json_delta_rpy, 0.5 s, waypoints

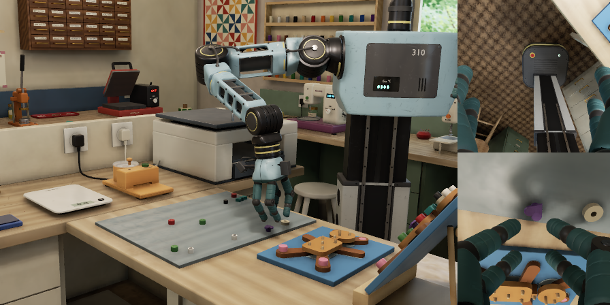R 375 -341 57, 9 14 -99, -83 56 1, 23, tips 18 -20 131, 19 20 131, -19 20 131, -19 -20 131. L 396 112 349, 0 0 -100, 0 -100 0, 112, tips 19 66 131, 19 -66 131, -19 -66 131, -19 66 131. Base. Camera 1587 -415 455, -98 -3 -21, -3 100 2

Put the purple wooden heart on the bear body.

{"right": {"position": {"x": 1.1, "y": 0.5, "z": -29.0}, "rotation": {"roll": 0.0, "pitch": -0.2, "yaw": -0.8}, "grip": 0.28, "thumb": {"thumb_x": 0.0, "thumb_y": -4.0, "thumb_z": 0.0}, "index": {"index_x": 0.0, "index_y": 4.0, "index_z": 0.0}, "middle": {"middle_x": 0.0, "middle_y": 3.0, "middle_z": 0.0}, "ring": {"ring_x": 0.0, "ring_y": -3.0, "ring_z": 0.0}}, "left": {"position": {"x": 0.0, "y": -0.1, "z": 0.0}}}
